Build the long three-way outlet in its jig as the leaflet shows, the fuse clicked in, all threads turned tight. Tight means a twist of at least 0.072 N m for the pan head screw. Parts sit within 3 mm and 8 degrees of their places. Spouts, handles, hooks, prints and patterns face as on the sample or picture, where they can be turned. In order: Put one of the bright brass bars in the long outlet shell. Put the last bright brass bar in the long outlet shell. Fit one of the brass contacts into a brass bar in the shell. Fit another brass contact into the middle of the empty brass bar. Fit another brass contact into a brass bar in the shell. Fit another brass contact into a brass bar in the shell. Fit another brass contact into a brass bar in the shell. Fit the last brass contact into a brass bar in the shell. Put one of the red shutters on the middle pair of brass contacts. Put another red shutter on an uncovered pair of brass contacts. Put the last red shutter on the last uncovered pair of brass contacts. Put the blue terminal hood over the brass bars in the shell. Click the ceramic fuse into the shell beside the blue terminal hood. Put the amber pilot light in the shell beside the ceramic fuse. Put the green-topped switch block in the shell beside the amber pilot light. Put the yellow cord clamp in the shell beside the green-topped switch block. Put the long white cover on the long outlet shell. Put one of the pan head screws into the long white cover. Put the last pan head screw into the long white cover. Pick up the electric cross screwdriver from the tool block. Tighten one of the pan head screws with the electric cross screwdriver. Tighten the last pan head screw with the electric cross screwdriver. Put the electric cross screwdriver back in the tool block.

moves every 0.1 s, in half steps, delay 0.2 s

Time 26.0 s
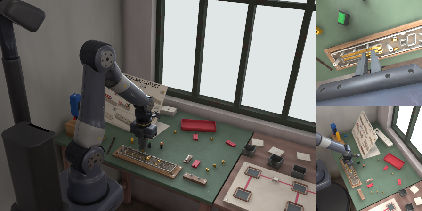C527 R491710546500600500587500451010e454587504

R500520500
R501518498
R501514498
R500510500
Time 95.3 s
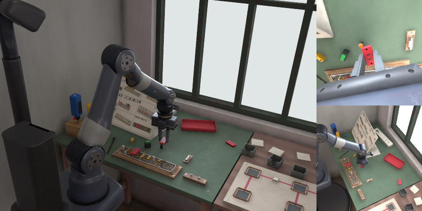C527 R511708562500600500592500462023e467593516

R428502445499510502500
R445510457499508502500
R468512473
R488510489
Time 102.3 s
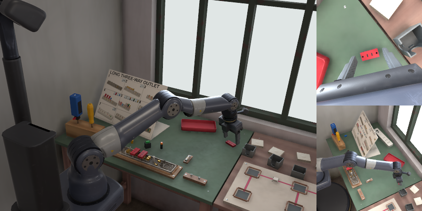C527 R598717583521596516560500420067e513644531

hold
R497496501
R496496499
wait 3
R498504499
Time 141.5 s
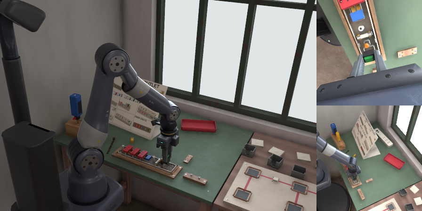C527 R517710530499600500549500587027e465589502

R498500499
hold
R500508500
R500514500
R498518499
R498518499
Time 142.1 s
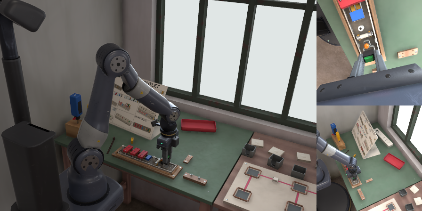C527 R517711530499600500549500587027e466589502

R500516500500502500500
R500512500
R500508500
R501506498
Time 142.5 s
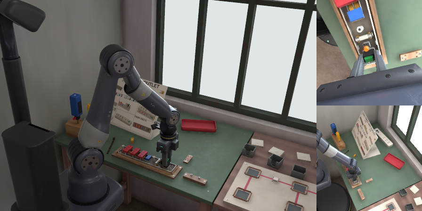C527 R517715530499600500550500587027e469591504

R501504498
R500502500
hold
hold
R500502500500500500510
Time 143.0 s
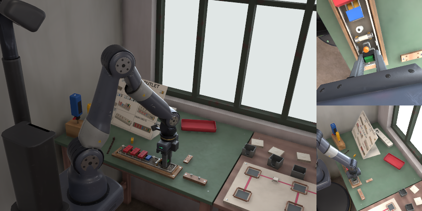C527 R517716530499600500550501587027e470591504

R500502500500500500506
hold
hold
hold
hold
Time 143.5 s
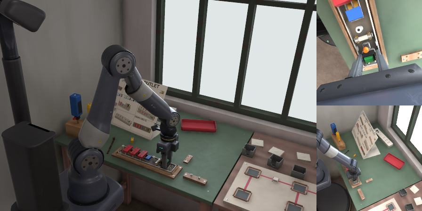C527 R517716530499600500550501587033e470591504

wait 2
R500488500
R498476499
R495464504500498500500
R488456514500496500514
R468464539500490500500
R448476564500484500500
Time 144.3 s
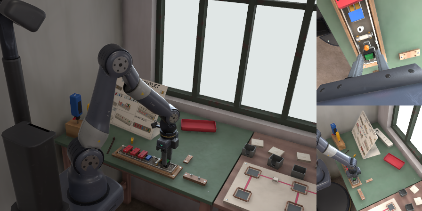C527 R516712530499600500549500587033e467590503

R438492579500478500500
R434502585500476500500
R432508587502474501500
R432510587502470501500
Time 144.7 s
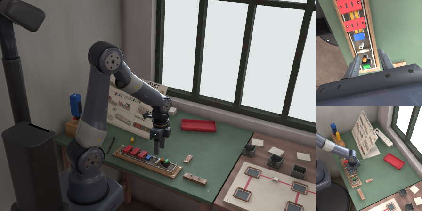C527 R507706542500600499539500592047e459588504

R434512585502470501500
R432512587502472501500
R432514587502474501500
R435518584502476501500
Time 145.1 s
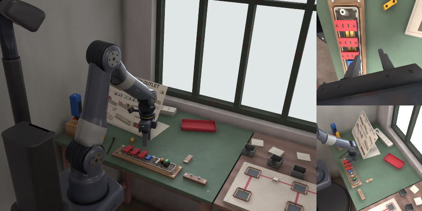C527 R492708561500600499519501598047e457589512

R443522572500480500500
R457524555500486500500
R474522533
R490516515502498501500
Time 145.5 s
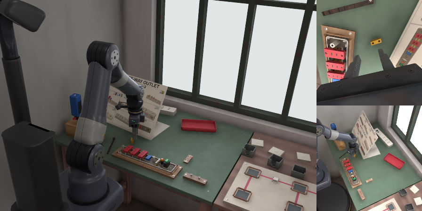C527 R478712579500600499501501600047e454593523

R498508503502498501500
hold
hold
hold
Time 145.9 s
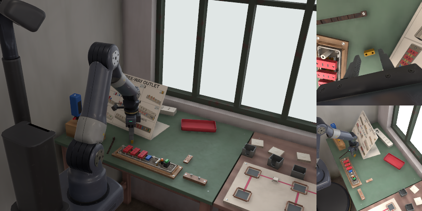C527 R474716583500600499498501600047e454595528

hold
hold
R501498496
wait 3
R500506500500502500500
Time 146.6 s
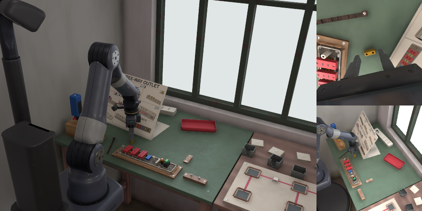C527 R474716583500600500497500600047e454595528

R498512499500502500492
R498514499500502500500
R498516499
R498514499
R498510499
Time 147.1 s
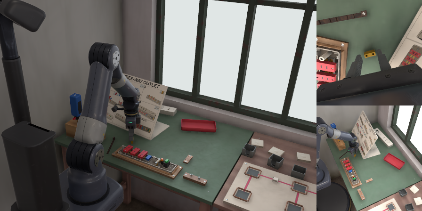C527 R474718583500600499499501600039e455596529

R501508498
hold
R501502498
R500500500500502500485
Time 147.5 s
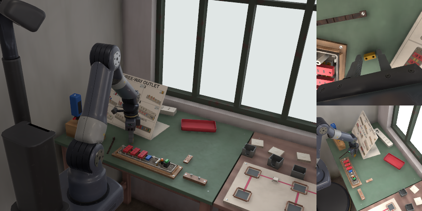C527 R474720583500600499499501600039e455597531

hold
hold
R499498497
hold
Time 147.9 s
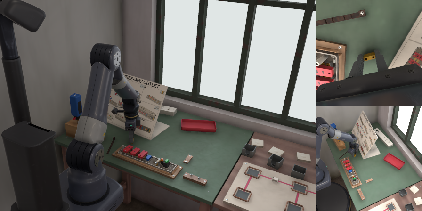C527 R474721583500600499500501600030e455597532

hold
hold
R501490498
R503480495
R513468485502504501500
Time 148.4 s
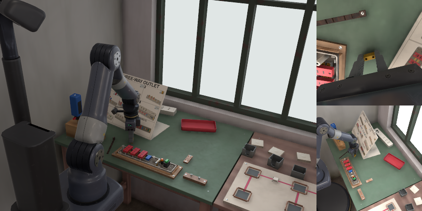C527 R474721583500600499500501600029e455597531

R526462467500508500500
R548462441500512500500
R565468421500518500500
R573474409500524500500
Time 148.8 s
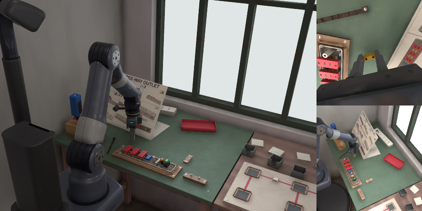C527 R477715580500600500503500600029e455594526

R575480406498526499500
R577482407498526499500
R577484407498526499500
R578484405498528499500
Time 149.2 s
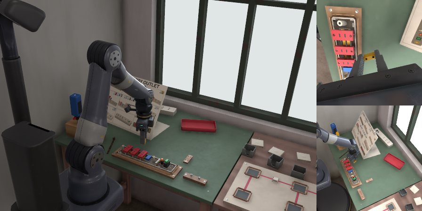C527 R490709564499600500516500599029e457590513

R575486409498526499500
R566490419498522499500
R555498431498516499500
R545506446498512499500
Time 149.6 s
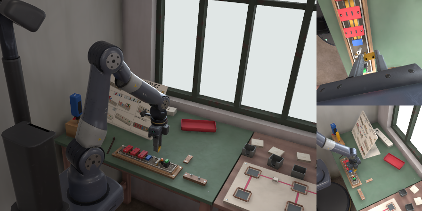C527 R508705542499600500538500593029e460588504

R537512457500510500500
R527520468500506500500
R518524478500504500500
R510520490
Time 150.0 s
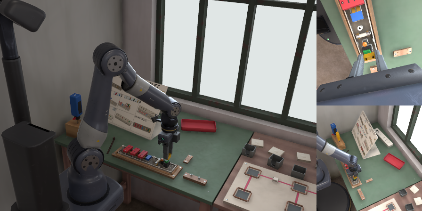C527 R519706530499600500547500588029e464589501

R503514495498502499500
hold
hold
hold
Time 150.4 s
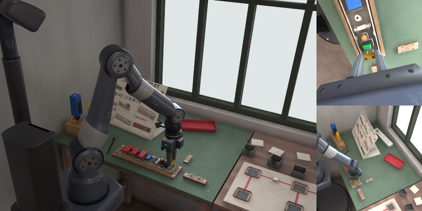C527 R521711527499600500549500587029e469590502

hold
R500500500
R499500502
hold
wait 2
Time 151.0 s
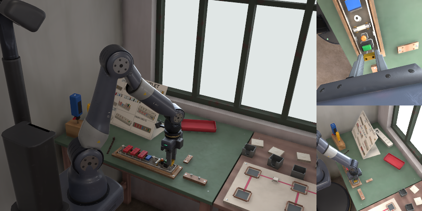C527 R521711527500600500549501587029e469590502

R498508499
R499516497
R501518498
R500518500
R500516500
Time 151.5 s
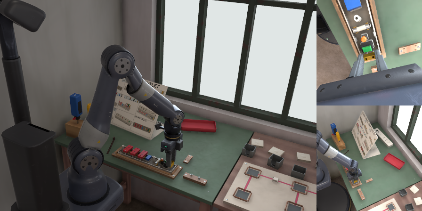C527 R521713527500600500549501587029e470591502

R500512500
R500508500
R500506500
R500504500
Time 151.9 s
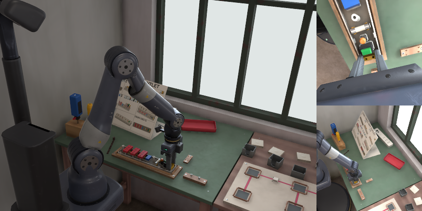C527 R521717527500600500549501587029e472592504

R501502498
hold
R498502499
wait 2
R500502500502500501510
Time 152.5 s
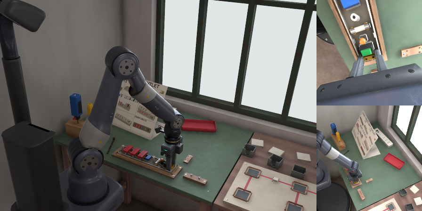C527 R521717527500600500549501587029e473592504

R500500500502500501505
hold
hold
hold
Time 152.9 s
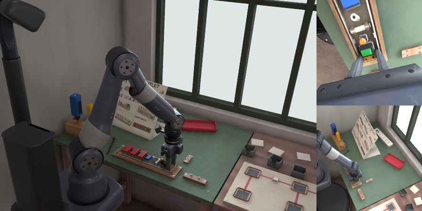C527 R521717527499600500549500587034e473592504

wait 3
R498488499
R500474500
R501452506
R504440515498500499540
R512442545499498497500
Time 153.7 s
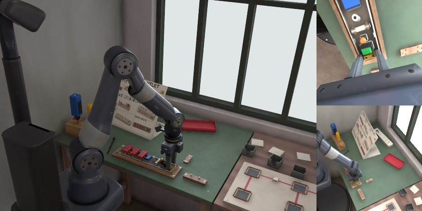C527 R521715527499600500549500587034e471591503

R521456575499496497500
R529474595498496499500
R530490601498494499500
R530498604499494497500
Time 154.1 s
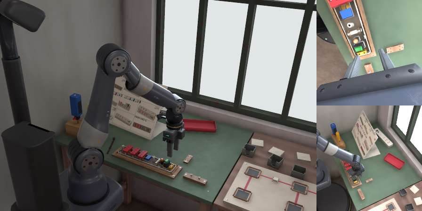C527 R524703537501600500548500588053e467590504

R529500605499494494500
R530502604498494496500
R532502605499494497500
R530502601501494496500
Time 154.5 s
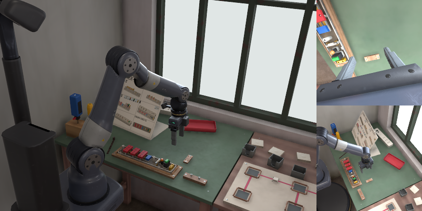C527 R529702556502600498545501590074e473595516

R529502603501494496500
R530506604499494497500
R530508601499494497500
R524514585
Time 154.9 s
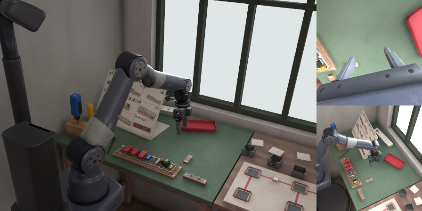C527 R536703582506600497540501592074e480605529

R519518564502498497500
R511516537
R504512515501498498500
hold
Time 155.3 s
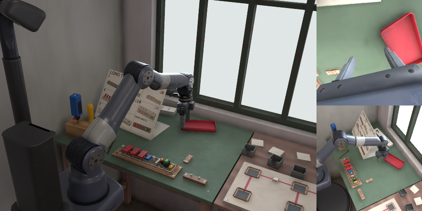C527 R541705600507600496537501593074e485618542

hold
hold
hold
hold
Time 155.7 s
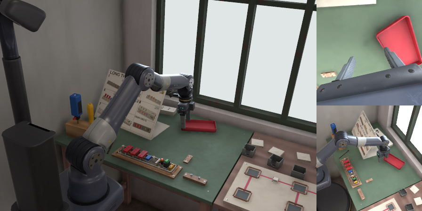C527 R542708603508600497536500593074e486620544

hold
R499498497
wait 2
R499494497
R499482497e502486501
R501468498e502470501
R500454500e500458500
R498446499e498456499
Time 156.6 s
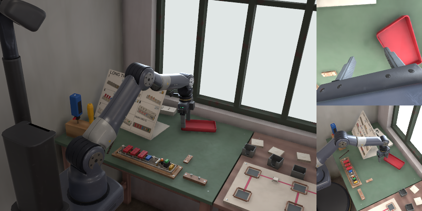C527 R542707603508600497536500593074e486619543

R498450499e498458499
R499460497e502462501
R499464497e502462501
R499460497e502460501
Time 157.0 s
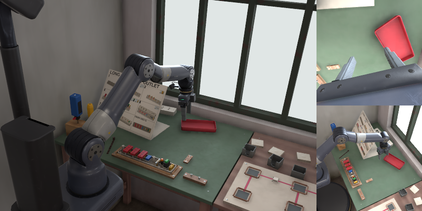C527 R542696603508600497536500593074e486609543

R499458497e500460500
R498464499e502462501
R498478499e502472504
hold
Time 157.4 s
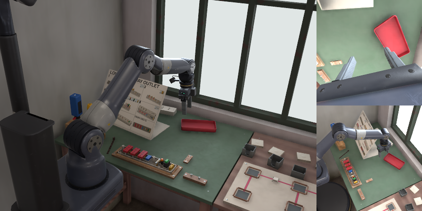C527 R542687603508600497536500593074e486601543

hold
R499498497
hold
hold
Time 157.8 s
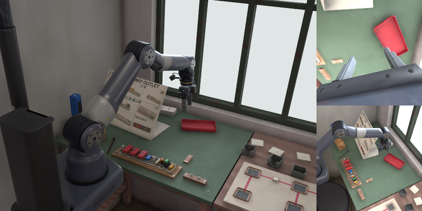C527 R542685603508600497536500593074e486597544

B504502500
B514506499
B528512499
B541517499
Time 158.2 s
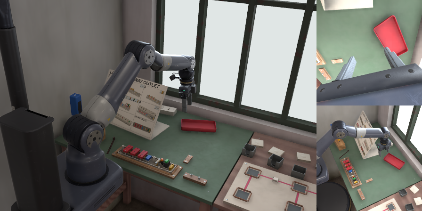C527 R542685603508600497536500593074e486597544

B549520498
B550521498
B546520498
B537516499
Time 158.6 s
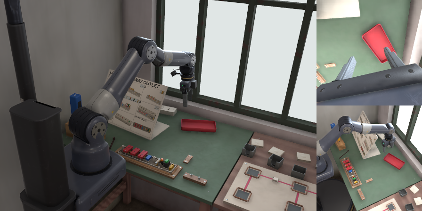C527 R545685620508600497537500593074e488597561

B525510499
B511504500
hold
hold
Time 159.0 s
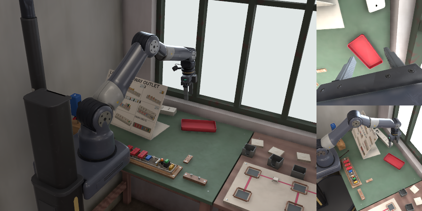C527 R547685638508600497537500593074e490597578

hold
hold
hold
hold
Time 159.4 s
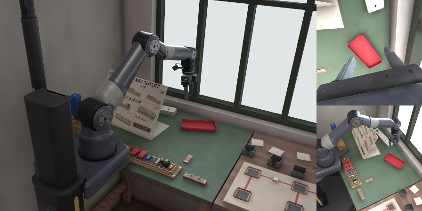C527 R547684638508600497537500593074e490597579

R489504505
R475510515
R454520531
R438530544
